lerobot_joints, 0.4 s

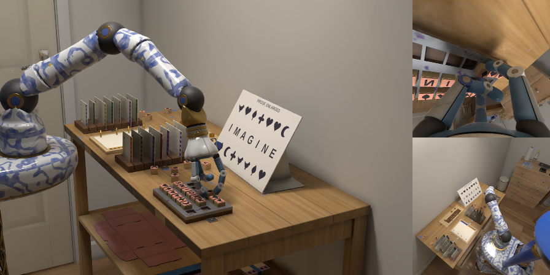R joints 24 54 -40 80 26 38 26, 436 -502 37, 1 -38 -92, 1 -92 38, 28, tips 0 29 102, 17 8 146, -17 8 146. Torso joints 532. Base. Camera -286 -1830 679, 45 84 -31, 88 -47 0
{"j1.pos": 23.7, "j2.pos": 53.7, "j3.pos": -39.5, "j4.pos": 80.0, "j5.pos": 25.8, "j6.pos": 38.5, "j7.pos": 25.9, "grip.pos": 20, "thumb_x.pos": 0.0, "thumb_y.pos": 28.9, "thumb_z.pos": 102.1, "index_x.pos": 16.9, "index_y.pos": 7.6, "index_z.pos": 146.2, "middle_x.pos": -17.0, "middle_y.pos": 7.9, "middle_z.pos": 145.9, "t1.pos": 532.1, "forward.pos": 0.0, "left.pos": 0.0, "turn_left.pos": 0.0}

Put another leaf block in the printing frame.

{"j1.pos": 23.8, "j2.pos": 53.8, "j3.pos": -39.4, "j4.pos": 80.0, "j5.pos": 25.9, "j6.pos": 38.3, "j7.pos": 25.9, "grip.pos": 9, "thumb_x.pos": 0.0, "thumb_y.pos": 28.5, "thumb_z.pos": 101.3, "index_x.pos": 10.0, "index_y.pos": 6.6, "index_z.pos": 143.8, "middle_x.pos": -11.4, "middle_y.pos": 6.6, "middle_z.pos": 144.3, "t1.pos": 532.1, "forward.pos": 0.0, "left.pos": 0.0, "turn_left.pos": 0.0}
